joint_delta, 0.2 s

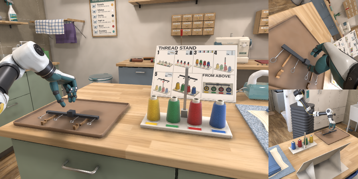R joints 32 -3 75 -32 -80 24, 575 -296 75, -13 -22 -97, 86 -50 0, 37, tips 15 21 124, 24 73 125, 6 73 125, -10 40 66, -21 39 60. Torso joints 436. Base. Camera -147 -407 317, 94 -22 -28, -23 -97 -2

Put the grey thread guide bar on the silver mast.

R491505490503517509500t500499500i500500500m500500500r500500500l500500500 B500500500
